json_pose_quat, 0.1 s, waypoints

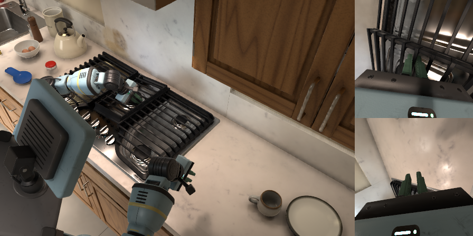R 627 76 1086, 46 36 -81, -53 -62 -58, 15. L 424 599 987, 50 21 -84, -57 -66 -50, 10. Camera 536 -548 2045, 5 69 -72, 100 -7 0
{"right": {"position": [0.627, 0.076, 1.086], "rotation": [0.265, -0.886, 0.347, -0.157], "gripper": 0.015}, "left": {"position": [0.424, 0.599, 0.987], "rotation": [0.199, -0.888, 0.363, -0.199], "gripper": 0.010}}

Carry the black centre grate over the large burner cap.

{"right": {"rotation": [0.266, -0.887, 0.344, -0.154]}, "left": {"position": [0.422, 0.604, 0.995], "rotation": [0.188, -0.889, 0.356, -0.220], "gripper": 0.000}}
